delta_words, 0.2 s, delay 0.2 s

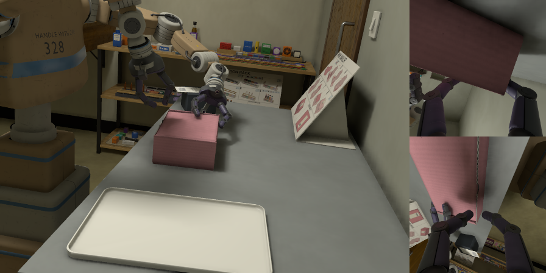R -98 311 1136, 32 91 26, -95 31 8, 15, tips 0 -16 145, 0 16 146. L 49 356 1169, -7 36 -93, 92 38 8, 61, tips 0 39 146, 0 -39 147. Base. Camera 1212, 3 33 94, 100 -10 0

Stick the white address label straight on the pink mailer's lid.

R right 67 up 7 near 73 tipaway 9 ccw 2 tipleft 11 close 4t500501501i500499501 L up 49 away 32 tipaway 1 ccw 7 tipleft 8 close 33t500485500i500514500 B500500500
